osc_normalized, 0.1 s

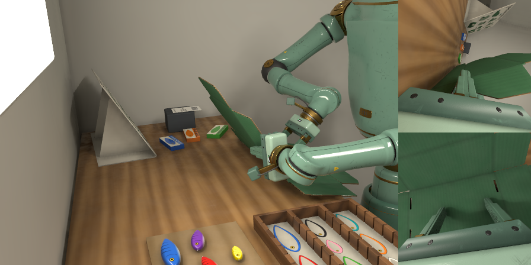R 419 -31 23, 73 -1 -69, -1 -100 0, 90. L 563 122 96, 14 -98 -13, 2 -13 99, 0. Base. Camera 945 1111 466, -22 -93 -28, -97 25 -7

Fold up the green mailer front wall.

[0.000, 0.000, 0.000, 0.000, 0.000, 0.000, -0.64, -0.082, -0.001, 0.021, -0.006, -0.004, -0.054, 1.00, 0.000, 0.000, 0.000]
